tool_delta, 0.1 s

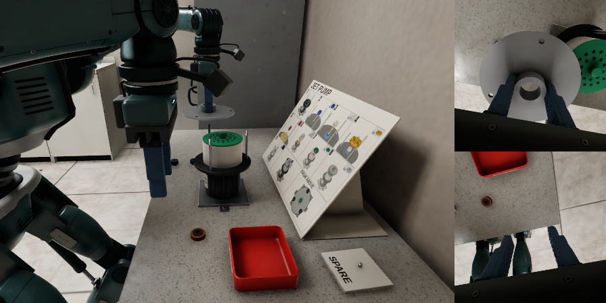R -91 187 343, 0 100 1, 8 1 -100, 50. L -50 188 750, -1 100 0, 8 0 -100, 41. Base. Camera 404, 0 40 92, 100 0 0

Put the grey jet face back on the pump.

R500500500500500500500 L516551499500501500494 B500500500
